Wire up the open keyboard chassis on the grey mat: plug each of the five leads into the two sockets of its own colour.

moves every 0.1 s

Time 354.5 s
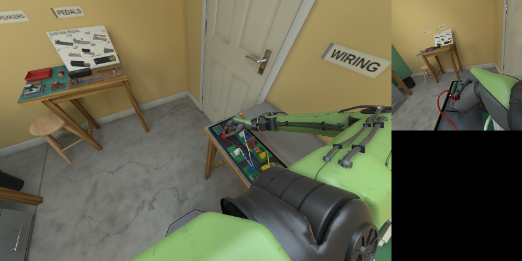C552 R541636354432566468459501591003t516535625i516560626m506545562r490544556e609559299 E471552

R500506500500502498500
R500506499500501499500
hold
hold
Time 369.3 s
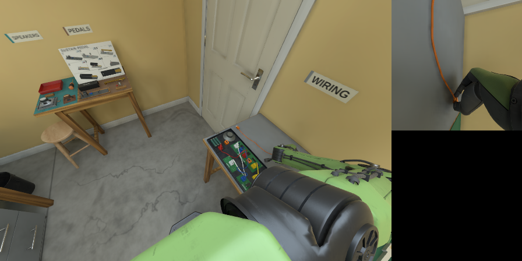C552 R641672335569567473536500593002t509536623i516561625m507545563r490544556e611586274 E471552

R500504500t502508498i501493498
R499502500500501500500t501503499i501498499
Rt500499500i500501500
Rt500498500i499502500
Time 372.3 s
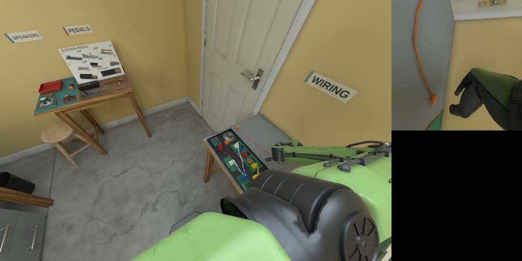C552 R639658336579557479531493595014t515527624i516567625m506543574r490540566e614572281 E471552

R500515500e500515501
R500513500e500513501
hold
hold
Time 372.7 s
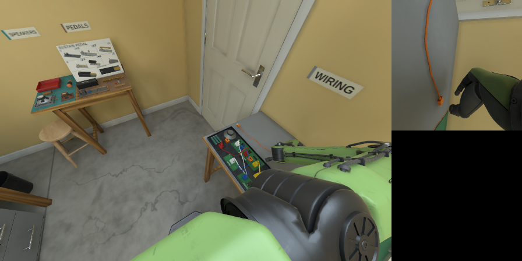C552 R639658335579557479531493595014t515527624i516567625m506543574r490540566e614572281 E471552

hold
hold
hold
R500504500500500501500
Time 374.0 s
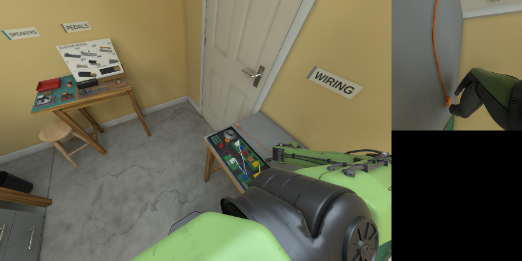C552 R640664335575561476533497594014t515527624i516567625m506543574r490540566e613577278 E471552

R503511499499501503500
R502509500499500502500
R501507500499500501500
R501504499499500501500
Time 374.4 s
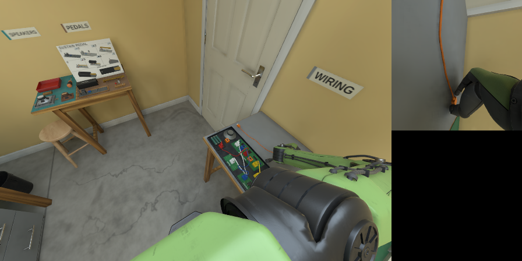C552 R641668335573563474534500594014t515527624i515567625m506543574r490540566e612581276 E471552

R500502500
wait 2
Rt501503500i500497500
Rt501504500i500496500
hold
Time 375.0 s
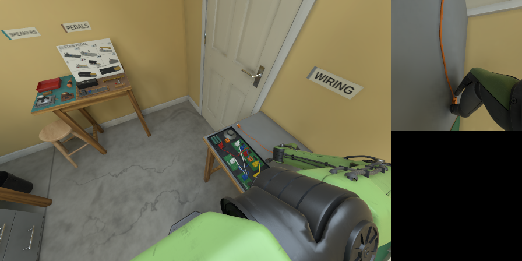C552 R641668335573563474533500594012t514528624i515566626m506543574r490540566e612582276 E471552

Rt501505500i501494500
R500501499i501494500
Rt501505500i501493500
Rt500505500i501491499
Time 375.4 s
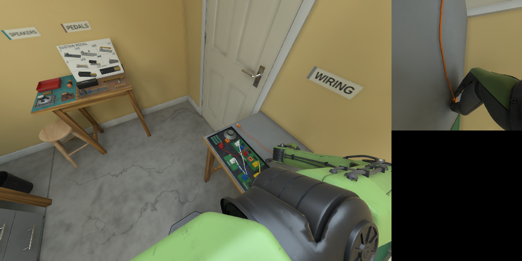C552 R641668335573563474533500594006t515533625i515564627m506543574r490540566e612582276 E471552

Rt500505500i501490499
Rt500505500i501489499
Rt501505498i502489497
Rt502515494i504480492m500500498r500500498
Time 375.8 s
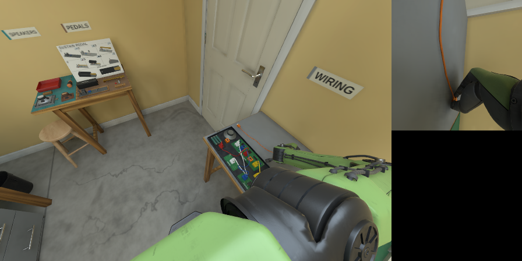C552 R641668335573563475533500594003t515535625i515562627m506543574r490540566e612582276 E471552

Rt503524490i505472487m500500497r500500497
Rt503525490i506471487m500500497r500500497
R499500498500500500500i505470487m500500497r500500497
R499496499501500499500m500500497r500500497
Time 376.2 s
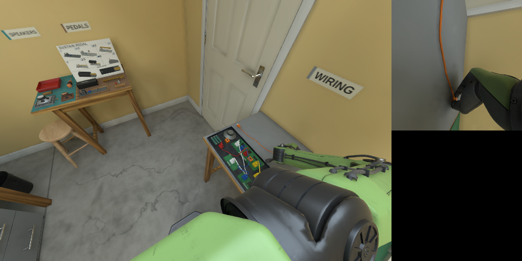C552 R641667335573563475533499594001t515536624i515560626m507544570r490540562e612581276 E471552

R500491500501499498500t502517494i504478492m500500497r500500497
R500488499502499497500t502511497i503485495m500500497r500501497
R499487499502499496500m500500497r500501497
R499488500t502512496m500500497
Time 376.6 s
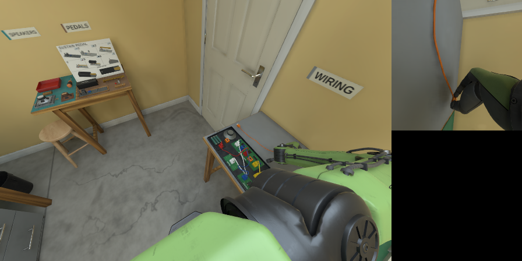C552 R641662335576560477532495595003t515534625i517560626m507544566r490541558e614576278 E471552

R499493500501499498500m500500497r500501498
hold
Ri501486495m500501498r500501499
hold
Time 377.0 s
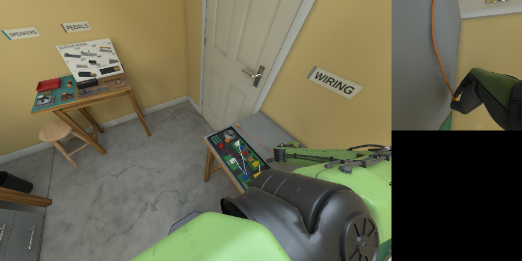C552 R641661335577560478531495595003t515534624i516560626m507545563r490543556e614574280 E471552

hold
R500495500e500496500
R500488500e500489500
R500483500e500484500
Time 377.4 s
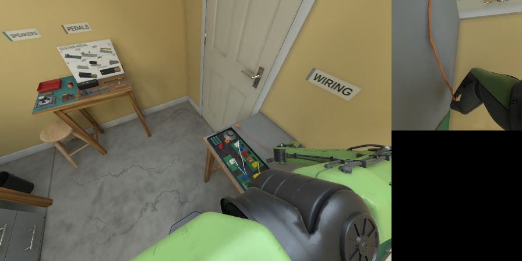C552 R641661335577560478531495595003t515534624i515560626m507545563r490543556e614575280 E471552

R500485500e500486500
R500492500
hold
hold
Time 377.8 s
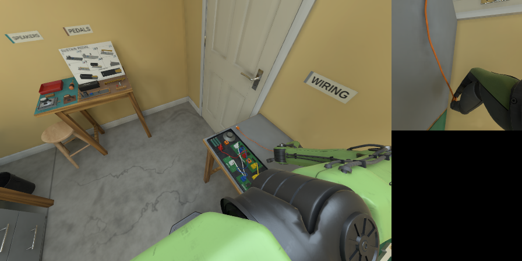C552 R641661335577560478531494595003t515534624i515560626m507545563r490543556e614574280 E471552

hold
hold
R493495505494493498500
R487491512488486496500
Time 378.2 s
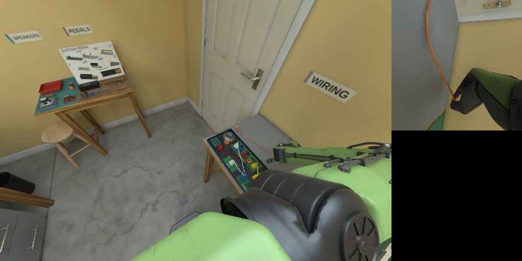C552 R639660336580557480524499597003t515534624i515560626m507545563r490543556e614573281 E471552

R484489518484480494500
R483489520483477493500
R482490521482476492500
R480493523482475493500
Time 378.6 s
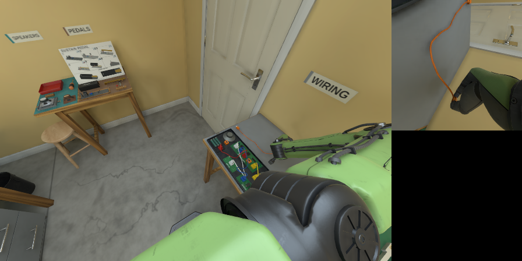C552 R633655346590544496493523597003t515534624i515560626m507545563r490543556e612564290 E471552

R479497527482474495500
R477502530483474498500t502515495i502485495e493489516
R476506531488478505500e490488519
R475509531491482512500t502518494i503483494e486484525
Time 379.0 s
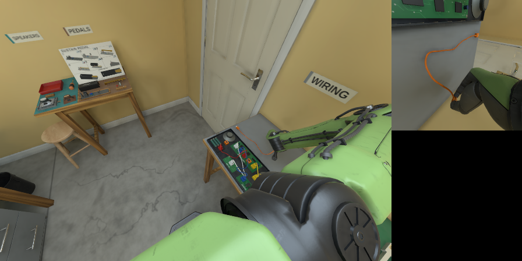C552 R623656359586547519460541582003t515534624i515560626m507545563r490543556e608558299 E471552

R477511528492486516500t502520493i503480493
R480510523492489518500t502517494i503483494
R484508517492493520500t503519493i504480493
R486505512492495521500t503522491i504477491
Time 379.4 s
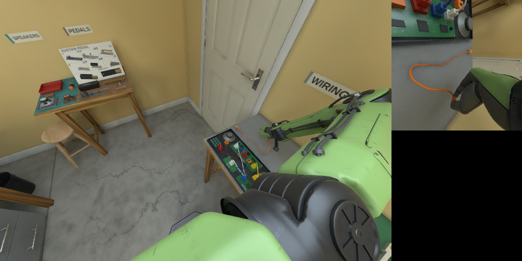C552 R614661368567570523438537570003t515535624i517560627m507545563r490543556e604554306 E471552

R487503508492497520500t502514495i502484494r500501499
R488500505491497519500t502512496i501486495
R490497502490497519500
R491493498489498519500i502487496
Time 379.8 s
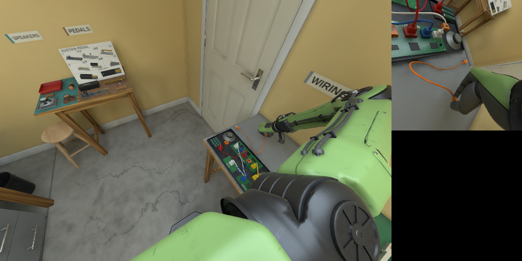C552 R609661370544589514426526562003t515534624i515560626m507545563r490544555e603552308 E471552

R491490495488498519500
R490486492488498518500
R489483489486499518500
R487481486484500518500
